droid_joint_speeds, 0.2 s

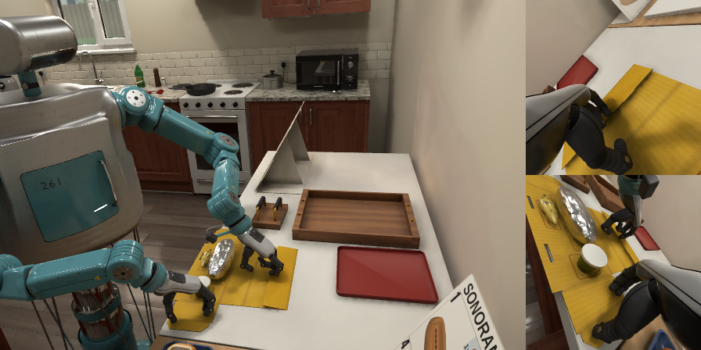R joints 41 2 -53 76 38 -61 -13, 461 79 16, 1 1 -100, 46 89 1, 61, tips 13 7 124, 21 83 126, 4 83 125. L joints 38 47 -58 100 20 -73 77, 487 296 6, -4 -2 -100, -90 -43 4, 28, tips 16 -16 107, 16 -75 106, 7 -43 74. Torso joints 390. Base. Camera 1086 -250 670, -66 63 -41, 71 70 -7

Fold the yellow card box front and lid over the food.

[0.00, 0.00, 0.00, 0.00, 0.00, 0.00, 0.00, 0.52, 0.000, -0.010, 0.000, 0.000, 0.005, 0.000, 0.000, 0.011, 0.000, 0.09, 0.04, 0.05, 0.01, 0.12, -0.05, -0.10, 0.70, 0.000, 0.000, 0.000, 0.000, -0.005, 0.000, 0.000, 0.000, 0.000, 0.000, 0.000, 0.000, 0.00]
